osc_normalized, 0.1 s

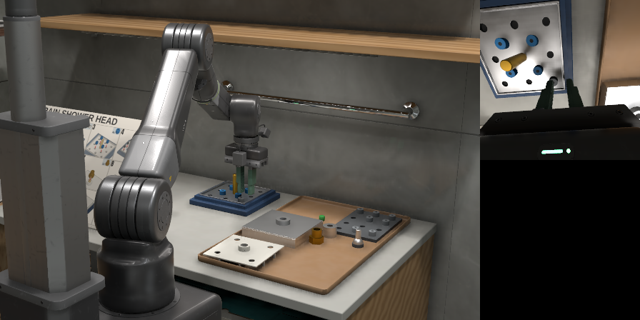R 698 160 62, 0 0 -100, 2 -100 0, 22. Base. Camera -892 -849 677, 81 52 -27, 55 -84 1

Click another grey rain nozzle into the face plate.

[0.037, -0.131, 0.020, 0.000, -0.005, 0.000, 0.49, 0.000, 0.000, 0.000]
